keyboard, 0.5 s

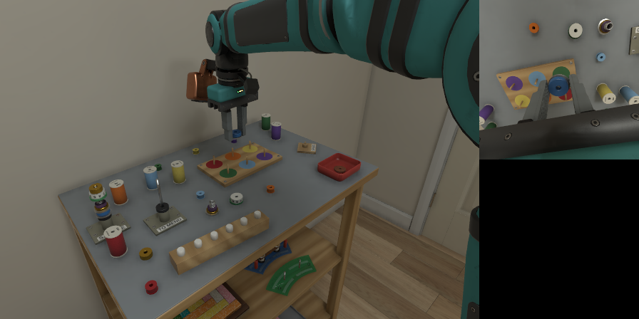R -20 308 670, 1 100 0, -75 1 -66, 30. Camera 456, -1 50 87, 100 3 0

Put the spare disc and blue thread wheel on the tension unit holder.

> a87 r1 s76 x6
